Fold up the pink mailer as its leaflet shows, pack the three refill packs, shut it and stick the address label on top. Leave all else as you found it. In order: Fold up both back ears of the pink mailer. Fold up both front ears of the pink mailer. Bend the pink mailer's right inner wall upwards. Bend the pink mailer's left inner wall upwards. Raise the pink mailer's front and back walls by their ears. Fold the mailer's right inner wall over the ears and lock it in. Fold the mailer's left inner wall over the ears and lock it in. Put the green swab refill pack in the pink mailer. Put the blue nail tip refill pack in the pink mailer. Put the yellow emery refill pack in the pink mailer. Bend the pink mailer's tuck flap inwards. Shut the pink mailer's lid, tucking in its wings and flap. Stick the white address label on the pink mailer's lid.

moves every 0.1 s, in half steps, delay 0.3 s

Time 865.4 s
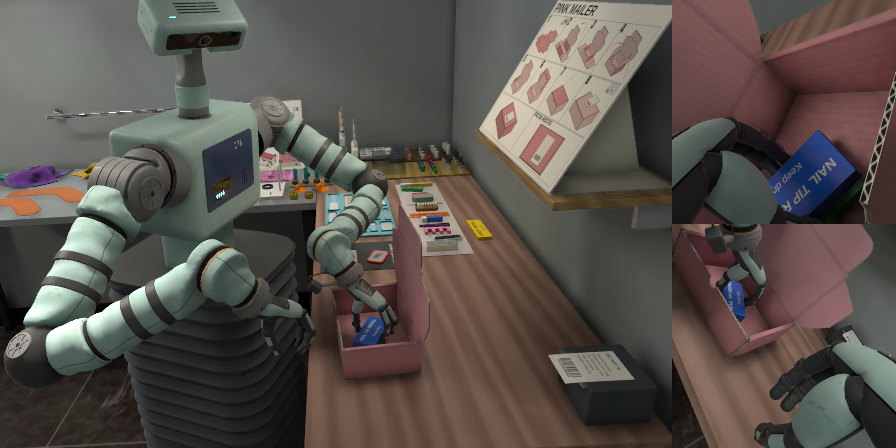C523 R472633435500600500592500540022t512522604i518557606m503556605e385615412 L509665490500600500409500541049t512493605i517432605m503431605e513612570

L498490504
L495448507
L491406511e520470500
L485394524503498503500e523462501
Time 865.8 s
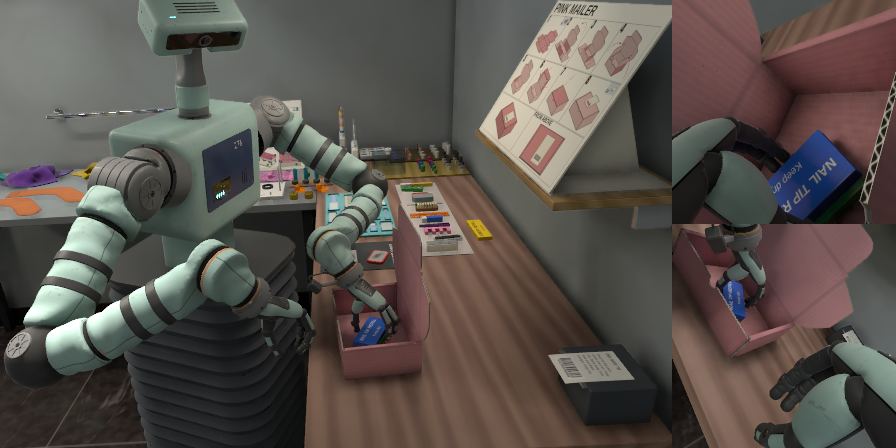C523 R472633435500600500592500540022t512522604i518557606m503556605e385615412 L509665490500600500409500541058t512496605i517426605m503426605e513612570

L483400540507494509500t500498500i500501500m500501500e525458507
L483418565513486516500t500497500i500502500e530444517
L485438585520480524500t500499500i500501500e536426528
L488450599524474530500t500498500i500502500m500501500e536412542
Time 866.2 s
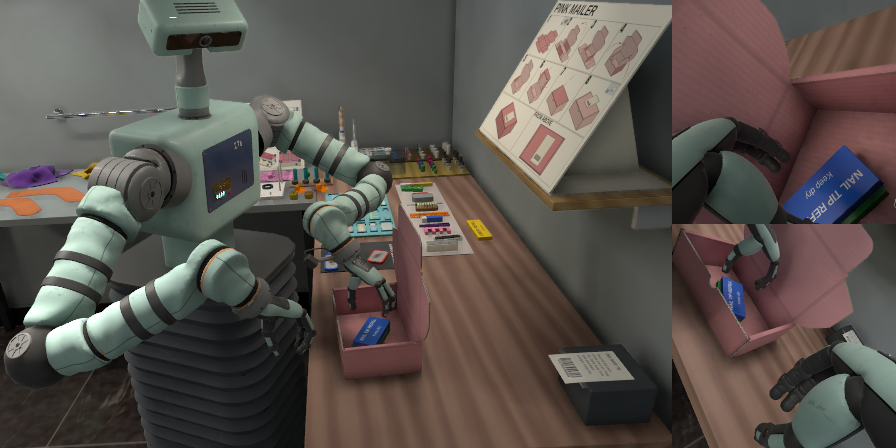C523 R472633435500600500592500540022t512522604i518557606m503556605e385615412 L507649493499600500408498540058t512496605i517426605m503426605e517607571

L488458608525472533500t500501500i501500500e533400556
L492464610524474534500e521406572
L499472608521476531500t500501500i500499500e506432587
L515488607513482525500e487478610
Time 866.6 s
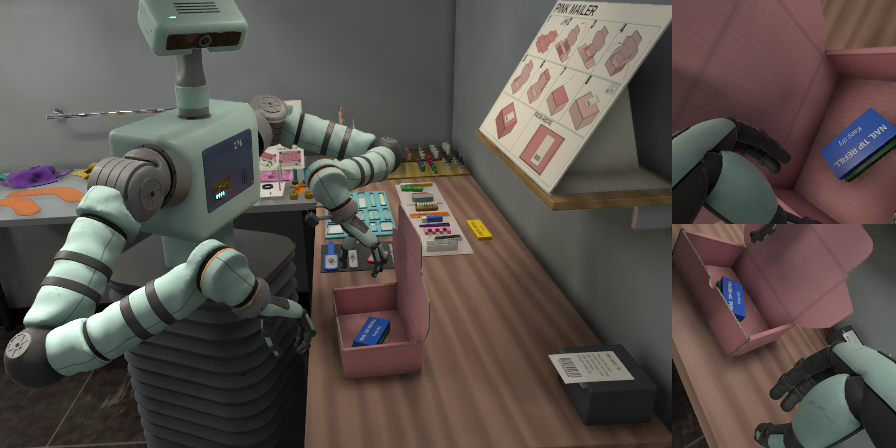C523 R472633436500600500592500540022t512522604i518557606m503556605e385615412 L504635510481598511406479526055t513494605i517427605m503427605e524592578

L534506604504490521500
L547520603495496517500
L557528601489498510500
L559532600488500508500e422524619
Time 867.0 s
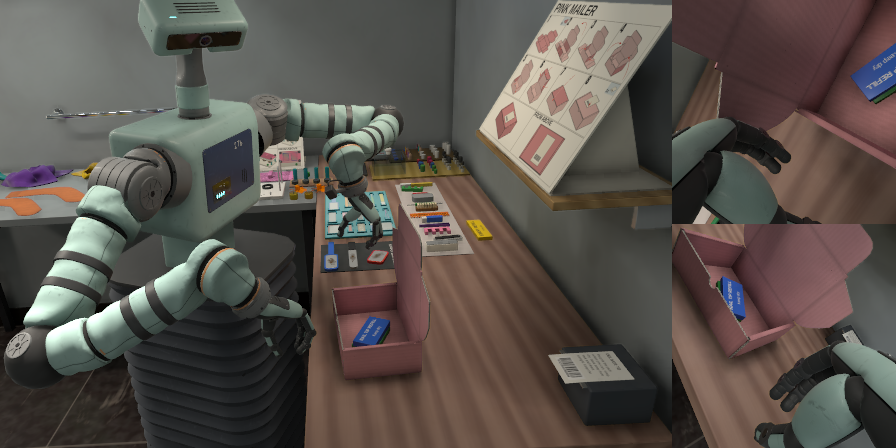C523 R472633435500600500592500540022t512522604i518557606m503556605e385615412 L504629533458589518410457506056t512495605i518427605m503427605e525579598

L560532598488500508500e422512599
L561530596489500506500e428498580
L564526593490500502500e435498564
L569520588494498493500e447498547
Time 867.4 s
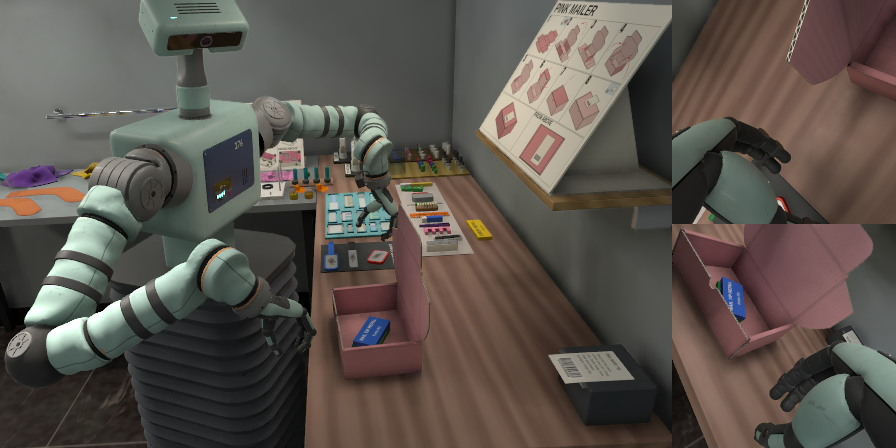C523 R472633436500600500592500540022t512522604i518557606m503556605e385615412 L515635555449585511415448507056t512495605i518427605m503427605e511584627

L575512585498494484500
L579506580499492478500
L580504578500492474500
L582504577501492472500
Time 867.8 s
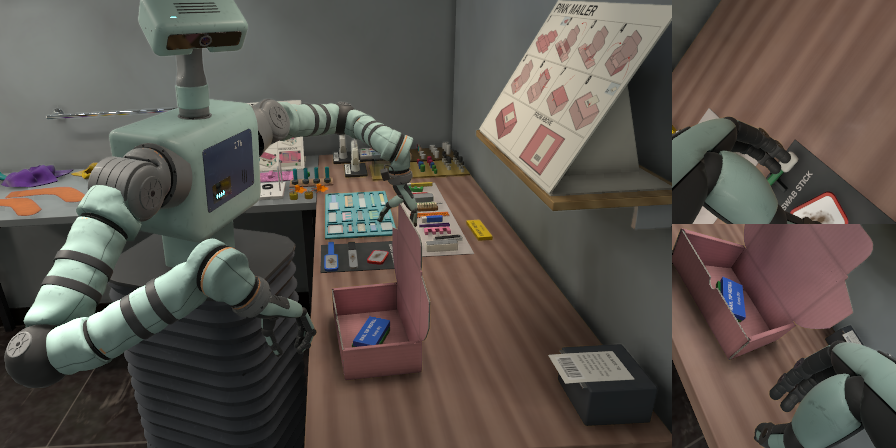C523 R472633436500600500592500540022t512522604i518557606m503556605e385615412 L530641575447585503416447510056t512495605i518427605m503427605e497584641

L580504576501492472500
L580504576501492472500
L583504575503492473500
L583504575503492473500
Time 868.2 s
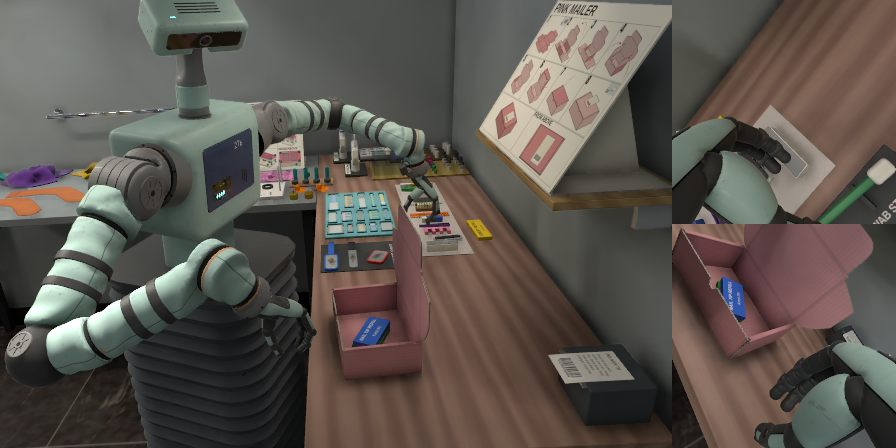C523 R472633436500600500592500540022t512522604i518557606m503556605e385615412 L549643593463593500407463505056t512495605i518427605m503427605e491581646

L581504574502492470500e498534495
L581506574502492470500
L575506567500492474500
L546502540501494483500m500499500
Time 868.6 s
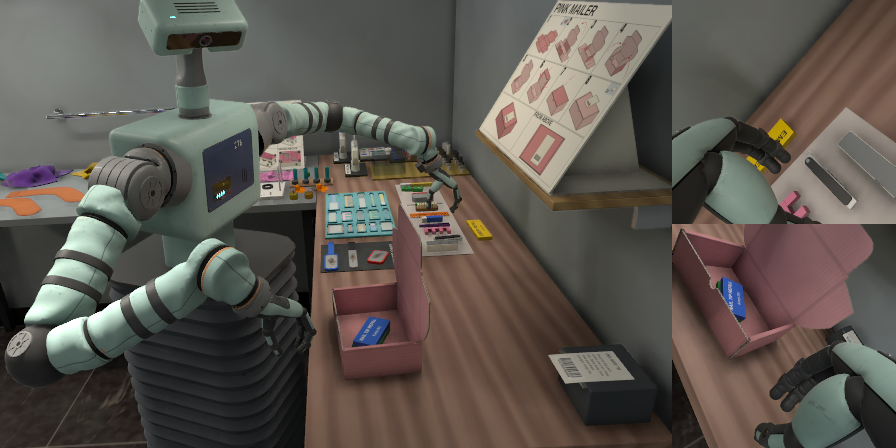C523 R472633436500600500592500540022t512522604i518557606m503556605e385615412 L568644610482598499402482499056t512495605i518427605m503427605e489584647

hold
L500498496
hold
L504502495
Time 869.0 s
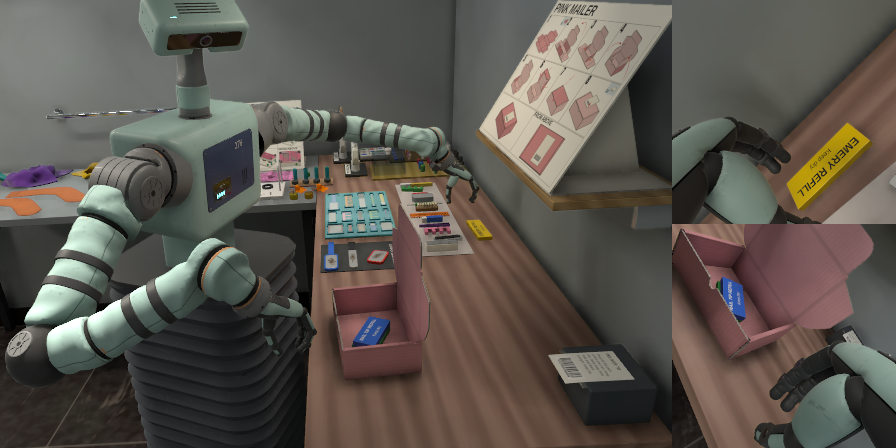C523 R472633436500600500592500540022t512522604i518557606m503556605e385615412 L583646625499600500400499494056t512495605i518427605m503427605e490590644

L530528491
L555556484
L560574482501502498500
L548578486
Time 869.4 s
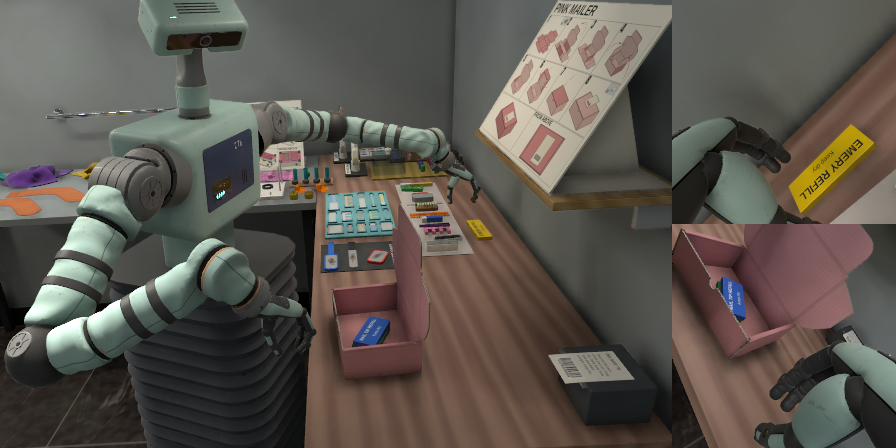C523 R472633436500600500592500540022t512522604i518557606m503556605e385615412 L584646624500600500400500493056t512495605i518427605m503426605e491591644

L525562491
L504538495
L496520498
L496512500t500498500i500502500m500503500
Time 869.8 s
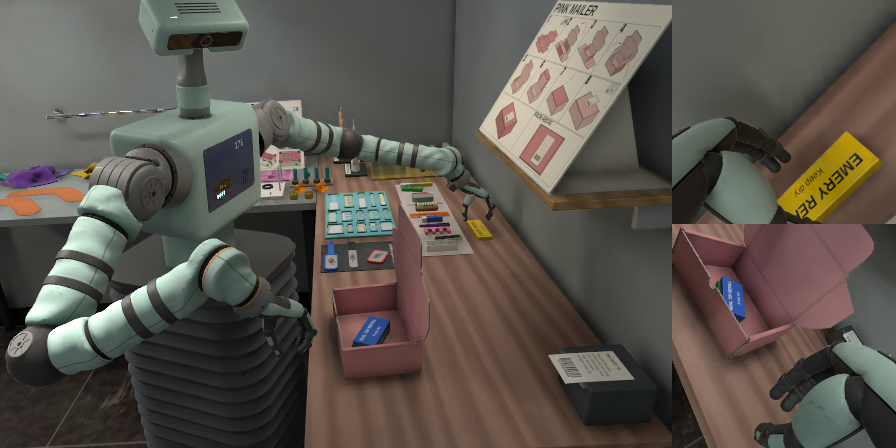C523 R473633436500600500592500540022t512522604i518557606m503556605e385615412 L596662622500600500400500494056t512495605i518427605m503426605e501602630

L500504500t500496500i500505500m500505500
Lm500505500
L498498499t500496500i500505500m500505500
Lt500496500i500505500m500505500
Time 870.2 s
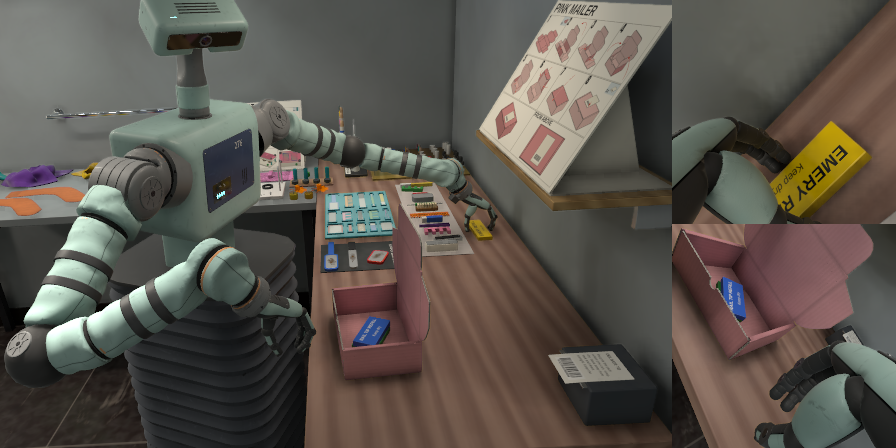C523 R472633436500600500592500540022t512522604i518557606m503556605e385615412 L596668621500600500400500494056t512495605i518427605m503427605e502605626

Li500505500m500505500
Lt500496500i500505500m500505500
Lt500496500i500505500m500505500
Lt500501500i500505500m500505500
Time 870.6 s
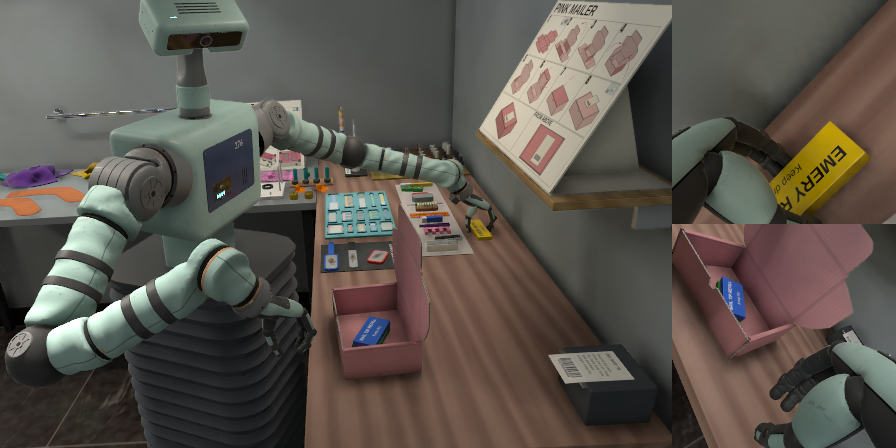C523 R472633436500600500592500540022t512522604i518557606m503556605e385615412 L597668621500600500400500494045t512491605i517433605m503433605e502606626

Lt500498500i500502500m500501500
Lt501492499i500503499
Lt501487499i500505499m500501499
L498496499i500506499m500502499
L498488499t500487499i500508499m500505499
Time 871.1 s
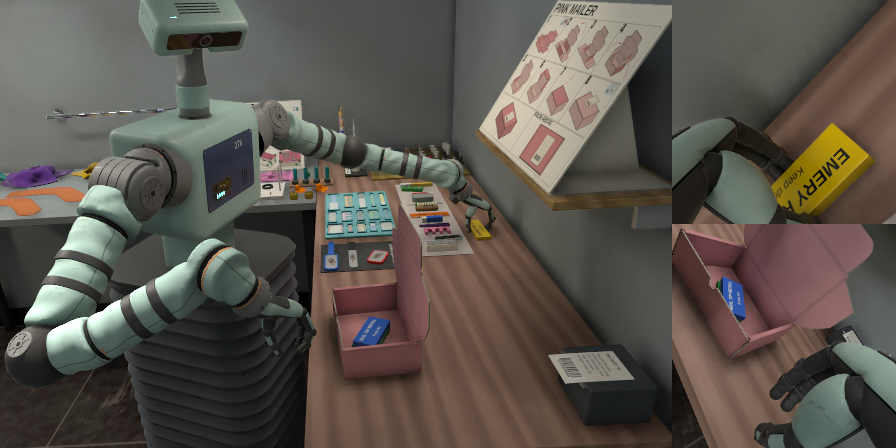C523 R472633436500600500592500540022t512522604i518557606m503556605e385615412 L597668621500600500400500494040t513490605i517438606m503438605e502606626

L497472501t500488498
L488436503
L472406505
L451400507
L436412503
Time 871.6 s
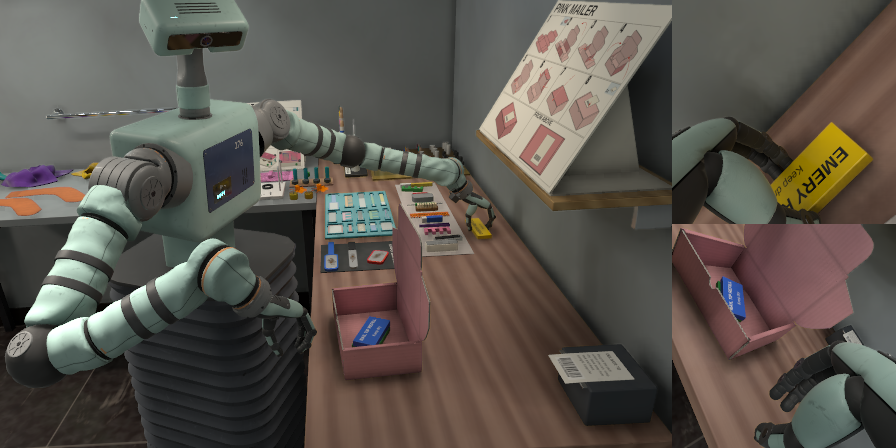C523 R472633436500600500592500540022t512522604i518557606m503556605e385615412 L597666621500600500400500494037t513488605i518438606m503438605e502605627

L422434484501504503500
L415456461502508505500
L412476440501508507500
L411488429503510508500
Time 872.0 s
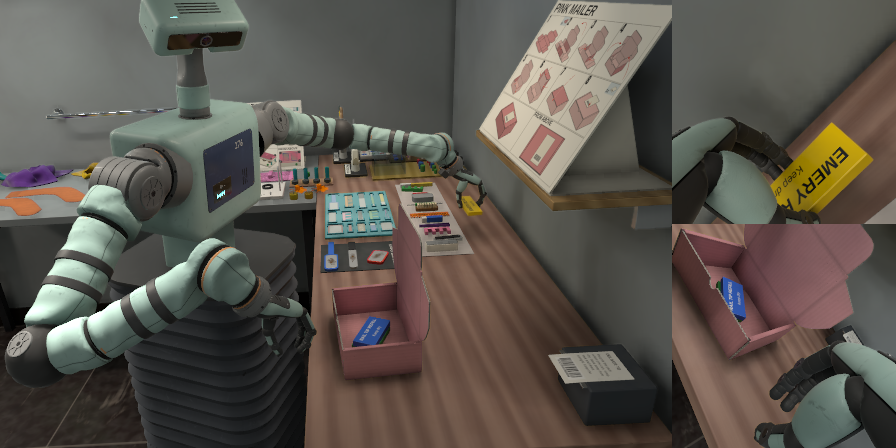C523 R472633436500600500592500540022t512522604i518557606m503556605e385615412 L588647623501600501400501494037t512488604i518438606m503438605e493594641

L409494424503512508500
L408494421504510506500
L408494421504510506500
L408494421502512510500
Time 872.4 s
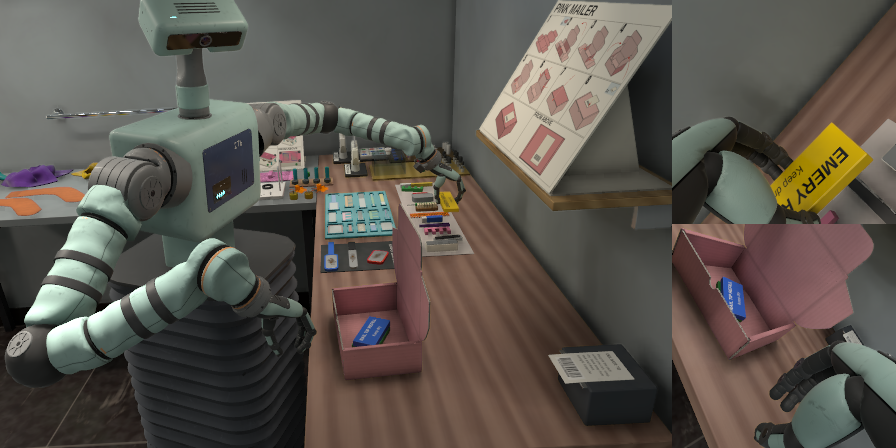C523 R472633436500600500592500540022t512522604i518557606m503556605e385615412 L569641611498600503400498500037t512488604i518438606m503438605e485583649

L408496421505512518500
L410496422507510525500
L412496421507510529500
L413496419508510532500
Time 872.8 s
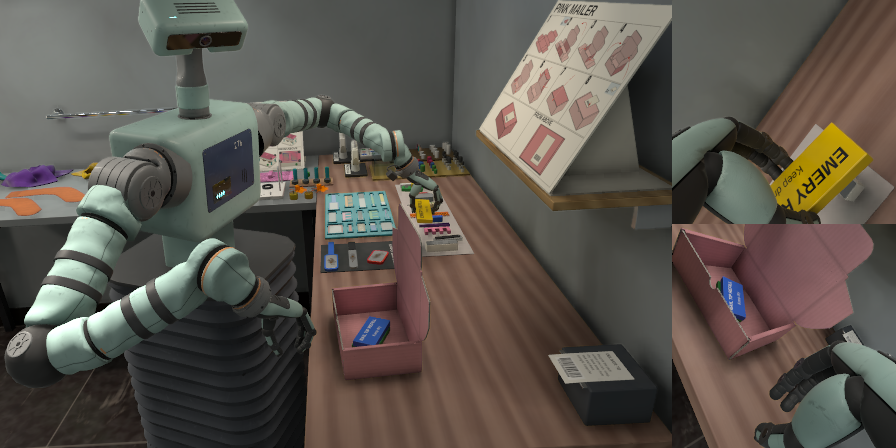C523 R472633436500600500592500540022t512522604i518557606m503556605e385615412 L549640594494600507401493508037t512488604i518438606m503438605e483580650

L414494417508510536500
L416490416510510537500
L425480411511506529500
L434470406510502522500
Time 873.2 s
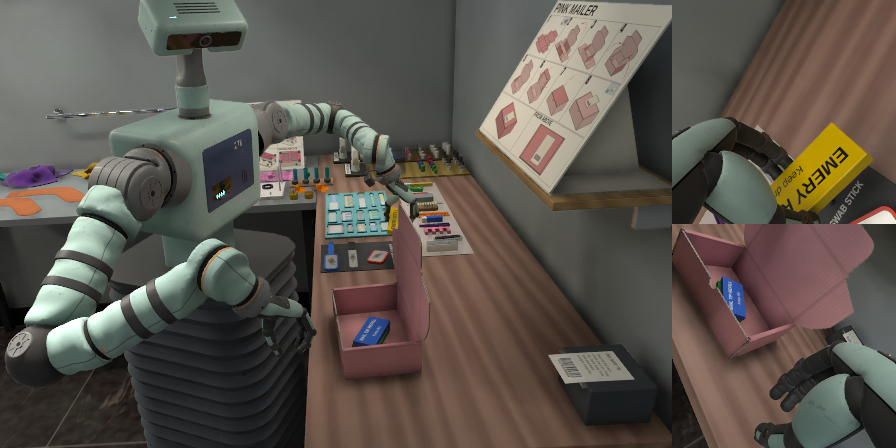C523 R472633436500600500592500540022t512522604i518557606m503556605e385615412 L530640577475596514405473514037t512488604i518438606m503438605e492585644

L442464403507498520500
L449462402503494523500e570484389
L451460401501492522500e557486389
L454464400498494519500e545486391
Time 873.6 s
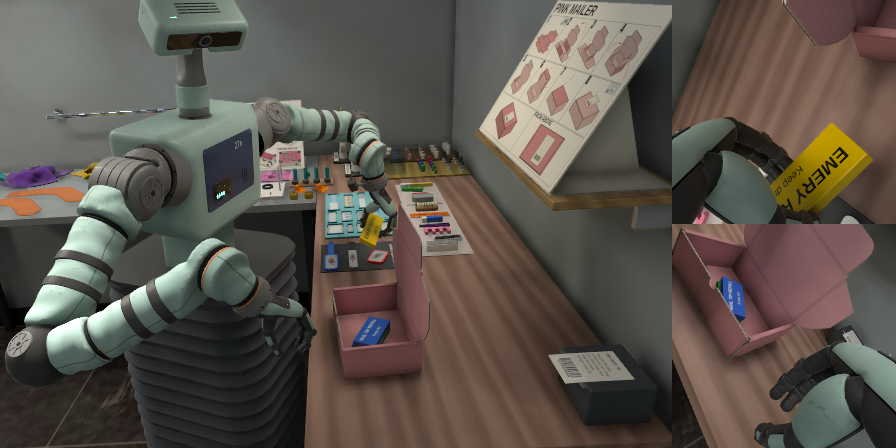C523 R472633436500600500592500540022t512522604i518557606m503556605e385615412 L513637558456587523413452515037t512488604i518438606m503438605e510588627

L467476401494500508500e530496395
L480492400489506495500e517512401
L495510400484510478500e505530408
L504524399477514462500e493546414
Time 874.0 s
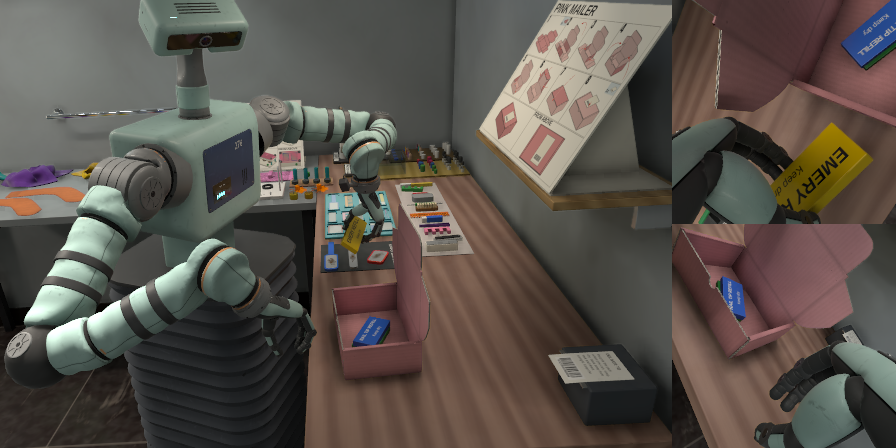C523 R472633436500600500592500540022t512522604i518557606m503556605e385615412 L502629536443579522421440511037t512488604i518438606m503438605e523584602

L511530400473518451500e482560420
L512532401473518447500e472570429
L512534401471518446500e462576436
L511532409472518449500t502488498
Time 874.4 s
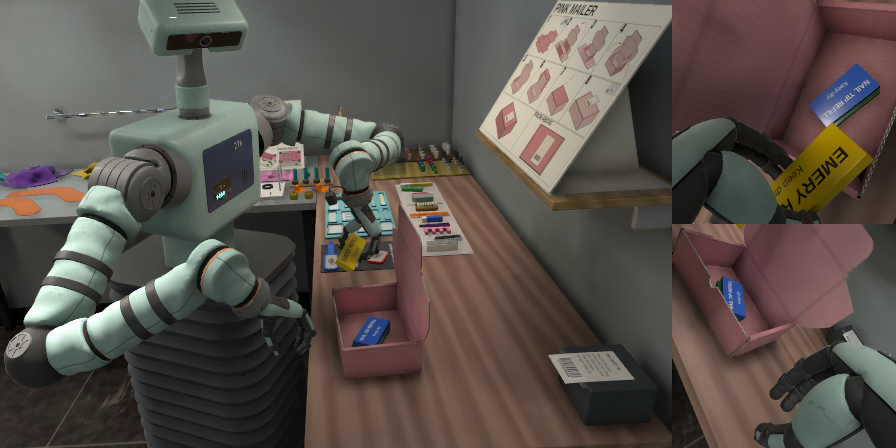C523 R472633435500600500592500540022t512522604i518557606m503556605e385615412 L502631514457588518414454522037t512488604i518438606m503438605e525590582

L506518446483510469500
L501504483492504488500
hold
hold
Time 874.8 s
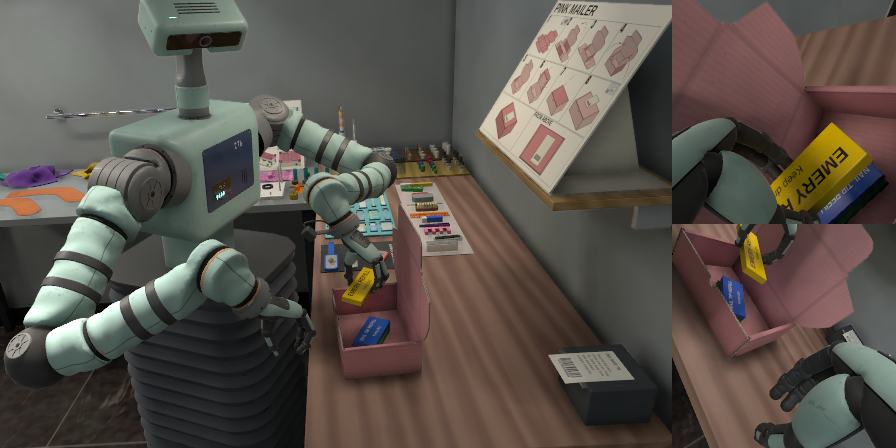C523 R472633435500600500592500540022t512522604i518557606m503556605e385615412 L506639492495600503408494540037t513488604i518438606m503438605e518604567

hold
hold
L507534505
L514570508t500488499
